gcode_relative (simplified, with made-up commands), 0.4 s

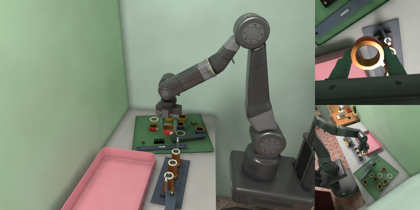R 472 -54 196, 0 -1 -100, -98 21 0, 54. Base. Camera 313 818 795, 21 -86 -48, -97 -22 -3

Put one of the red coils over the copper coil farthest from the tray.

G91 G1 X-17.4 Y94.0 Z9.2 A-0.1 B0.5 C24.4 S44.3
